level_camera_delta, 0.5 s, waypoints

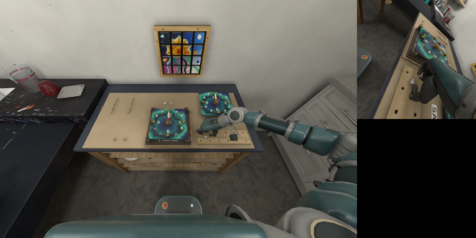R 155 608 326, 0 100 1, -98 0 17, 18, tips 17 24 107, 17 70 108, 6 43 74, -10 40 66, -21 39 60. Base. Head 0 54. Camera 1454, 0 81 59, 100 0 0

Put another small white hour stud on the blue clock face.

R502503499499556501498t500501500i500499500m500500501r500500501l500500499 B500500500
